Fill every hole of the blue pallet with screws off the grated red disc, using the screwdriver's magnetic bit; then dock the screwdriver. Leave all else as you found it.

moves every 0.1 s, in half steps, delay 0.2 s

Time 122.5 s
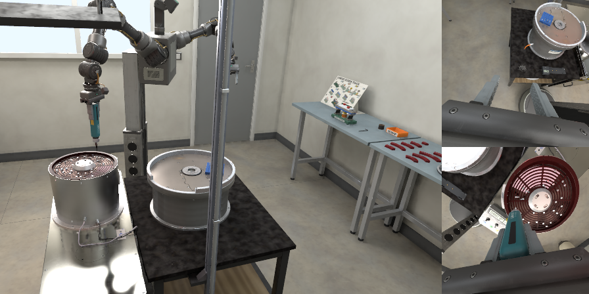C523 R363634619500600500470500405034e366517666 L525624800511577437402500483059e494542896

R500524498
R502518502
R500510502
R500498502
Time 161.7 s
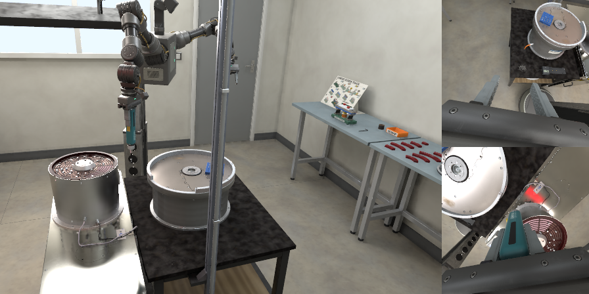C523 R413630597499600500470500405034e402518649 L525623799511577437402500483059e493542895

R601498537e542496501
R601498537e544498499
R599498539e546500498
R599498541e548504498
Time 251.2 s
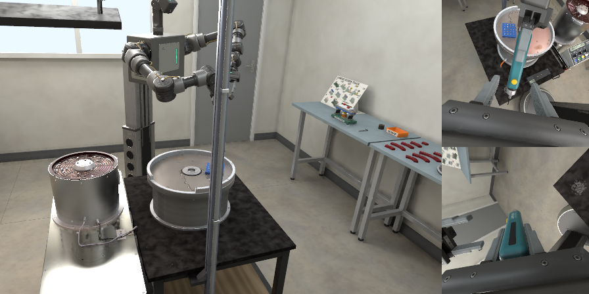C523 R508636720524564573480576439034e438602651 L515624738480577439405500531059e530542842

B501501419
B501501419
B501501421
B501501424
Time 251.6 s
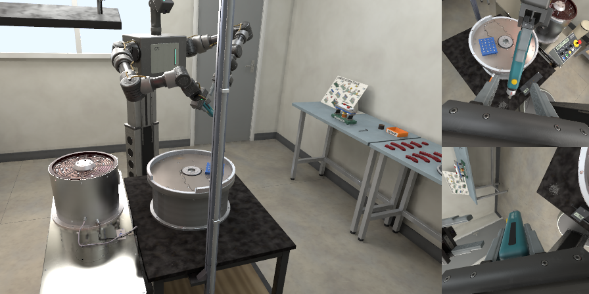C523 R487636694541564564465577446034e402602645 L498624711466577446415500553059e539542807

B501501427
B501501433
B501501437
B501501443
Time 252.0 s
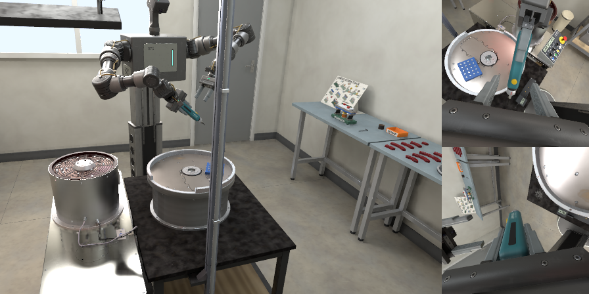C523 R463636676555564554454577455034e369602648 L477624689454577455430500571059e539542773

R502498502 B501501449
L502500502 B502501456
R502498502 B502501463
L504500502 B501501471
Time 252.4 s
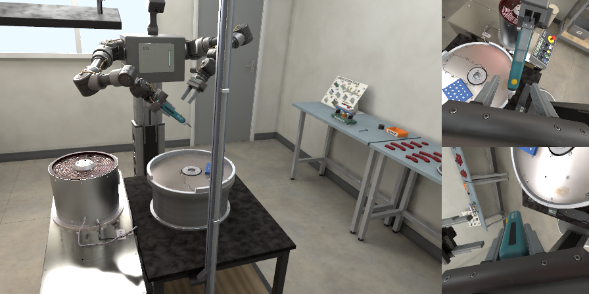C523 R443636667563564544447577463034e344602655 L459624678447577463443500582059e534542749

R502498502 B500501479
L502498504 B501501488
R504498504
R504498502
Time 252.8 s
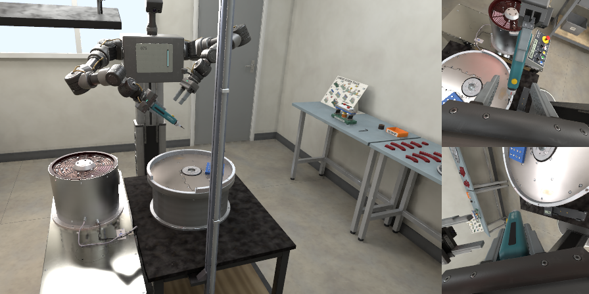C523 R433636663566564538444577468034e332602660 L450624673445577468449500586059e530542736

hold
hold
hold
hold
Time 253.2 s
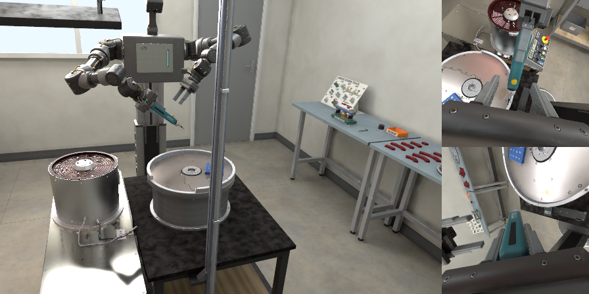C523 R434636663566564538444576468034e332602660 L451624673444577468450500586059e529542735

hold
hold
L490514496 B500500500
L478530489
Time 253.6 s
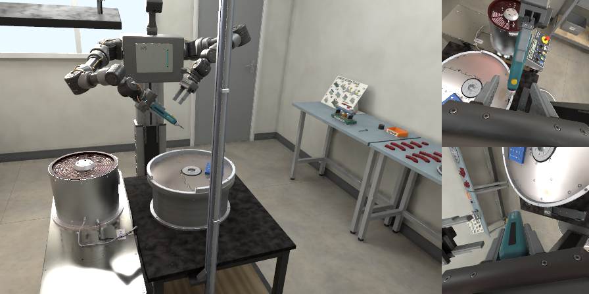C523 R433636663566564538444577468034e332602660 L450624673445577468450500586059e529542735

L461550481
L451560478
L453558480500500502500
L463548485
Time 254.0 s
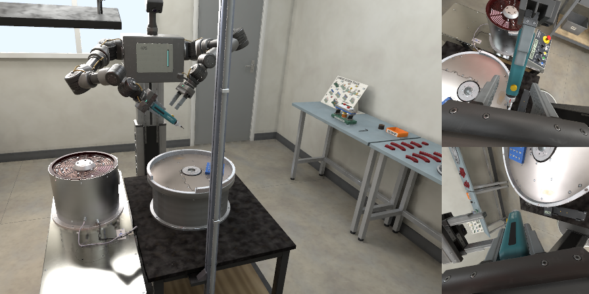C523 R433636663566565538444576468034e332602660 L444632670444577468450500586059e526547729

L474538489
L480528491
L488514496
hold
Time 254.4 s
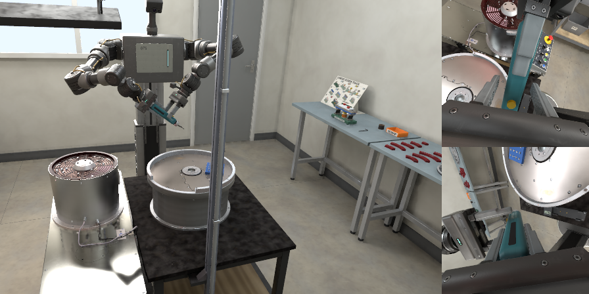C523 R433636663566564538444576468034e332602660 L437642666444576468450499586059e520556721

hold
L500500502500500500460
L500500502500500500460e498492500
L500500500500500500460
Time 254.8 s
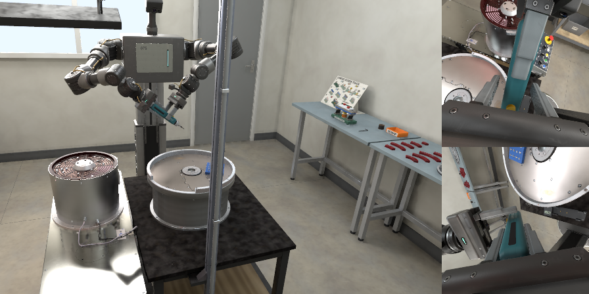C523 R433636663566564538444577468034e332602660 L436643665444576468450499586059e519557720

L500498500500500500460
L500500502500500500466
L500500502
hold
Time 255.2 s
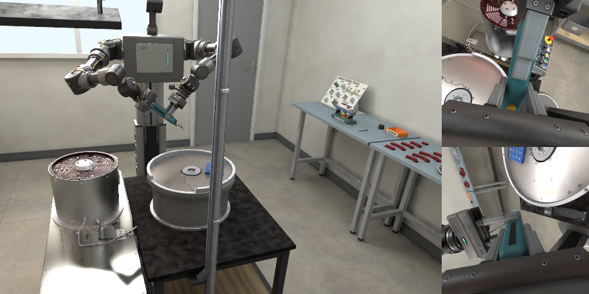C523 R433636663566564538444576468034e332602660 L436643665444576468450499586033e518556720

hold
hold
hold
R500498500500500500521
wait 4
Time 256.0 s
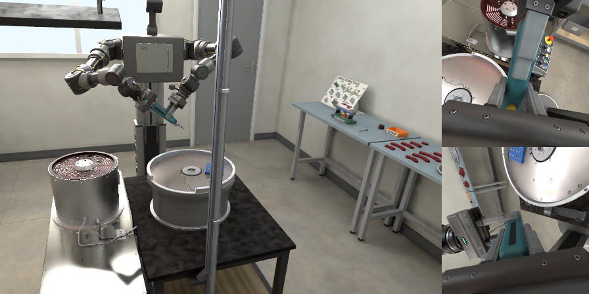C523 R433636663566565538444576468038e332602660 L436643665444576468449499586033e518557720

hold
R494496498
R484486493
R471472485e474474497
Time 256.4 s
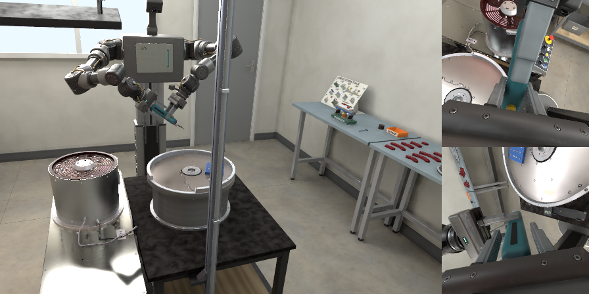C523 R433636663566564538444576468055e332602660 L436643665444576468450499586033e518557720

R457458477e462452493
R447450474e458450495
R445448472e456446497
R453456474e462448499 L498502504504494500500
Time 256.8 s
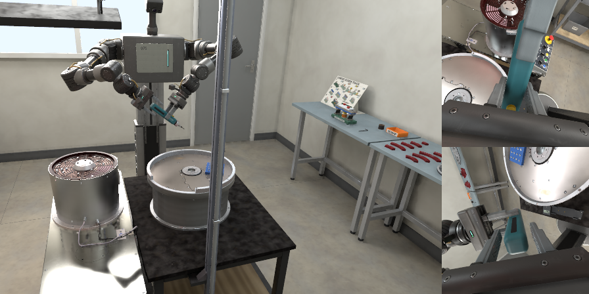C523 R428631660566564538444576468055e327596659 L436643665444576468450499586033e518557720

R465466481 L494512510512484502500
R480478489 L487526518522472503500
L479542529534458503500
L469554541542448503500
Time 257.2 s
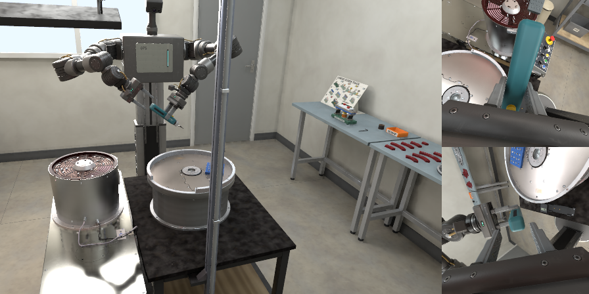C523 R418621654566564538444576468055e319587659 L435644666445577468445495583033e517557719

L462558551544444505500
L456562560544440505500e449532468
L456562566544438503500
L460562567544438503500
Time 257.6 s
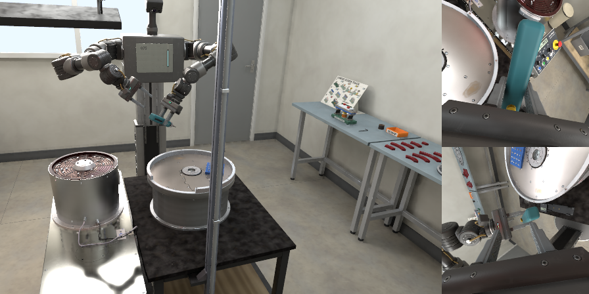C523 R417620654566564538444577468055e318586659 L429656674454584473420473554033e510563713

L464560567542436503500
L470560563538434501500
L476560559536434499500
L482562555536432499500e460556489
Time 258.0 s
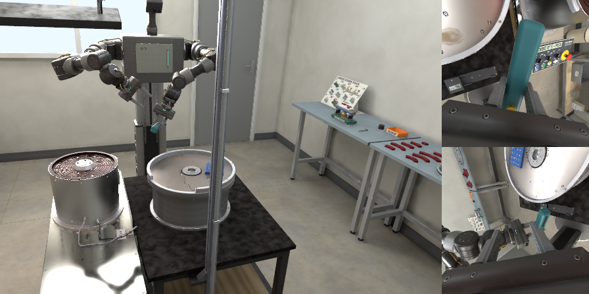C523 R417620654566564538444577468055e318586659 L420670688462591482408462500033e499573707

L490560546532432499500e468554495
L497564540530430497500e474556499
L507566532526430495500
L513568526524430493500
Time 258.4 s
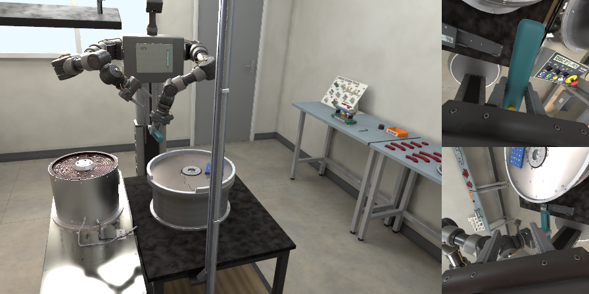C523 R417620654566564538444576468055e318586659 L416683700470595489422469446033e490586705

L519572519522428491500
L525576515520428489500
L530578511518428487500
L534580505515428483500e477562519
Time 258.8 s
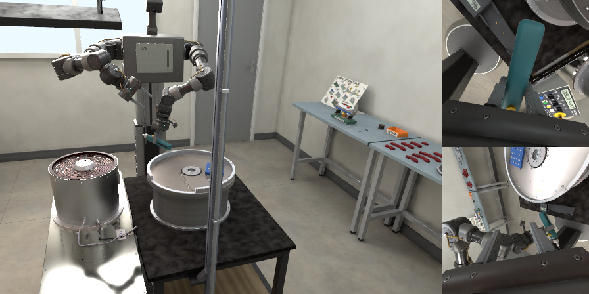C523 R417620654566564538444576468055e318586659 L418699705479598494461486409033e486600707

L534580499513430482500e469558519
L528584495509438484500e467560521
L522586491504456486500e467558523
L514584490502474492500e467554525
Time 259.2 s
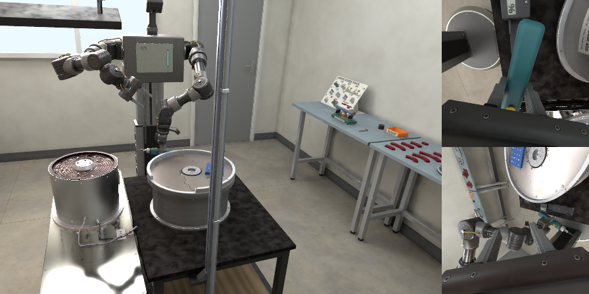C523 R417620654566564538444576468055e318586659 L425717706493600498513499401033e482614711

L508578490e471546525
L504568492e475544527
L502558496e481544529
L502550498e483540527
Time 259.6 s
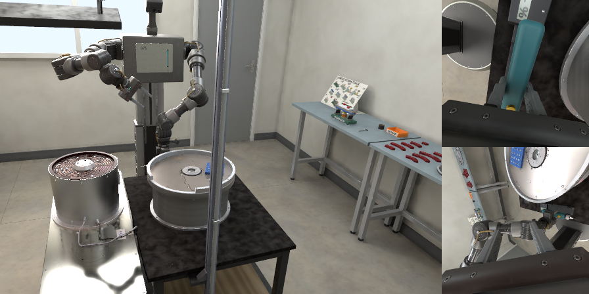C523 R417620654566564538444576468055e318586659 L429736704500600501535501407033e475626716

L500544500e481534525
L498530500e487524518
hold
hold
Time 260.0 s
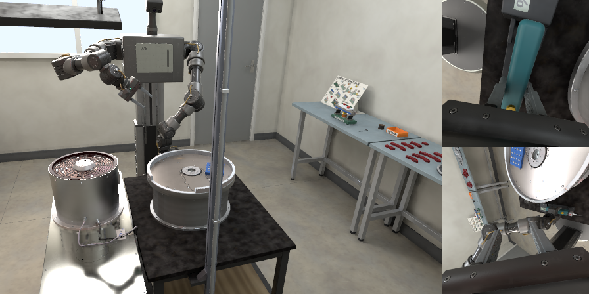C523 R417620654566564538444576468055e318586659 L429748704500600500535500406033e470635722

L502498500
hold
hold
hold
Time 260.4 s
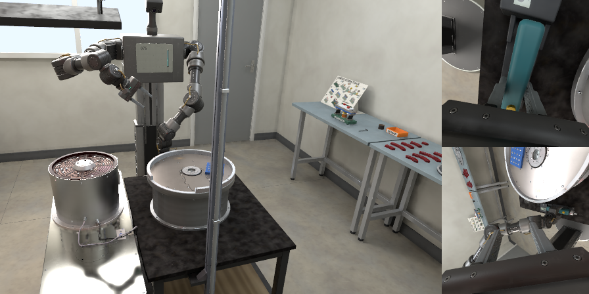C523 R417620654566564538444576468055e318586659 L429749704500600500535500406033e469637724

R496500500 L498498500
hold
hold
hold
L500500502
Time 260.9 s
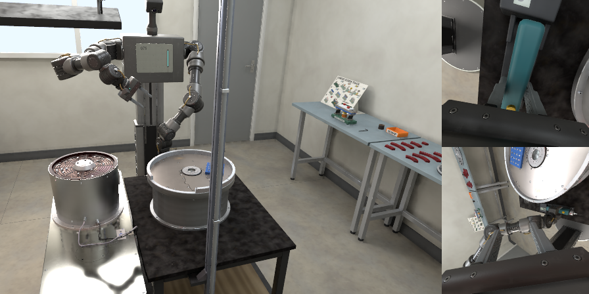C523 R416620654566564538444576468055e318586659 L429750704500600500535500406033e469637724

L500504502
L500508500
L500510500
L500510500
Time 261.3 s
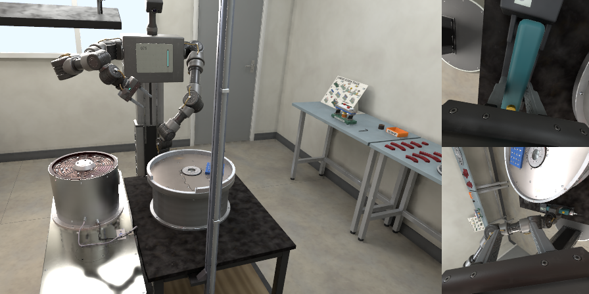C523 R416620654566564538444576468055e318586659 L429750704500600500535500406033e468637724

L500508500
L500498500
hold
hold
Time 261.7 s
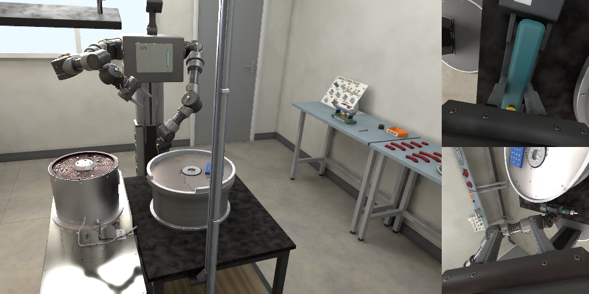C523 R416620654566564538444576468055e318586659 L429752704500600500535500406033e467638725

hold
hold
hold
L498498500500500500526
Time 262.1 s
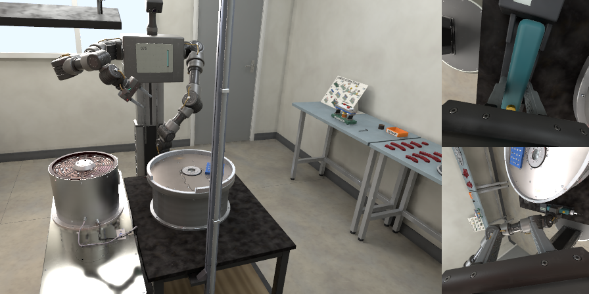C523 R416620653566564538444576468055e318586659 L429752704500600500535500406033e467638724

hold
L500500500
hold
hold
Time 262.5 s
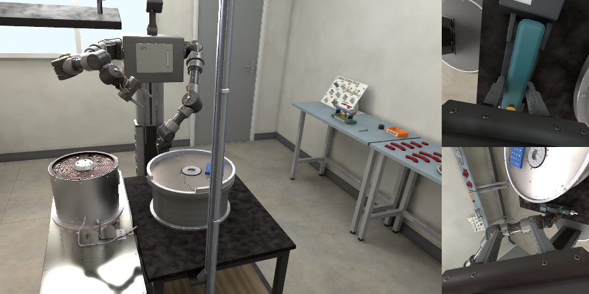C523 R416620653566564538444576468055e318586659 L429751704500600500535500406047e467638724

hold
L500488500
L500470500
L504448500
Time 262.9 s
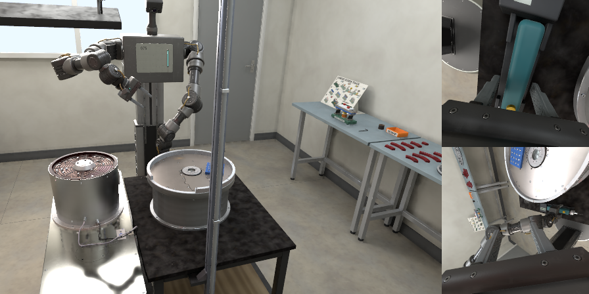C523 R416620654566564538444576468055e318586659 L429751704500600500535500406059e467638725

L508426504
L520412507
L539408515e573446476
L557416520e581444483
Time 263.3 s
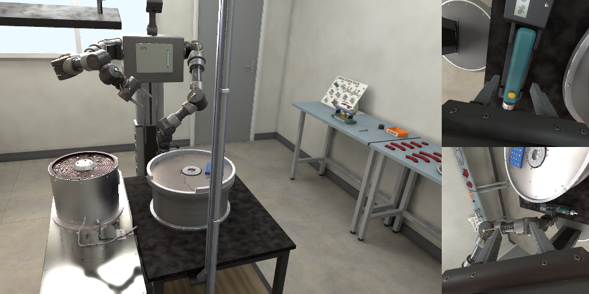C523 R416620654566564538444577468055e318586659 L430738704500600500535500406059e475632721

L571430526
L569448526
L557464522
L537480515
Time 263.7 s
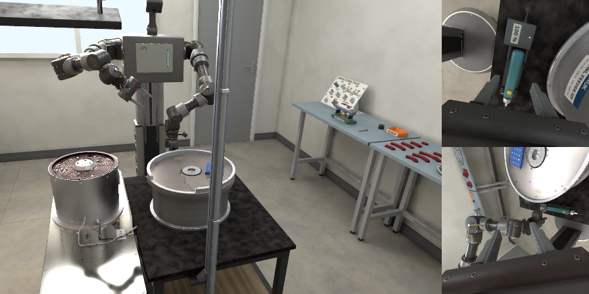C523 R416620654566564538444577468055e318586659 L442721709500600499535499406059e492622718

L516492507
L504498502
hold
hold
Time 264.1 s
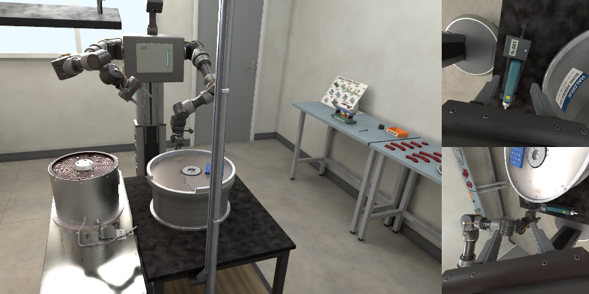C523 R416620654566564538444576468055e318586659 L448718711500600500535500406059e501618720

hold
hold
L502502500
hold
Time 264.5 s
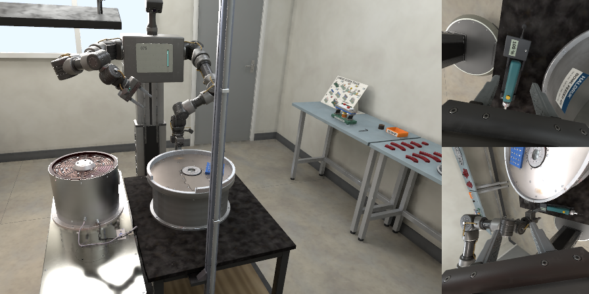C523 R416620654566564538444576468055e318586659 L449718711500600500535500406059e501618720

hold
L500500500
hold
hold
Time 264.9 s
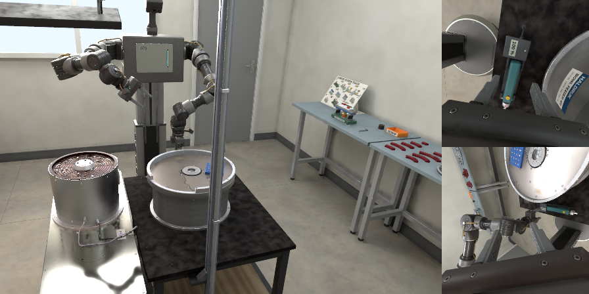C523 R416620654566564538444576468055e318586659 L449718711500600500535500406059e502618720

hold
hold
hold
hold
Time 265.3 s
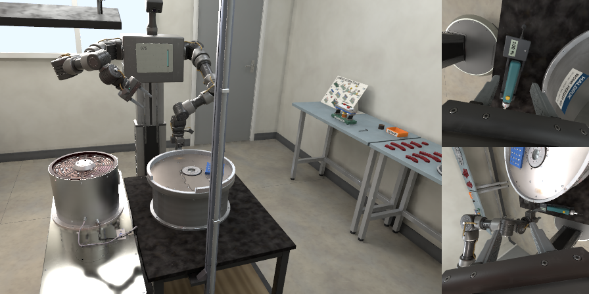C523 R416620654566564538444576468055e318586659 L449718711500600500535500406059e501618720

hold
hold
hold
hold
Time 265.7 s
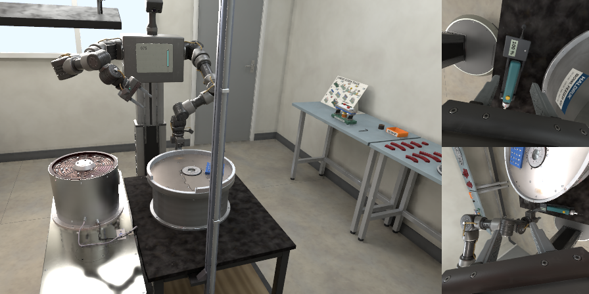C523 R416620654566564538444576468055e318586659 L449718711500600500535500406059e501618720

done
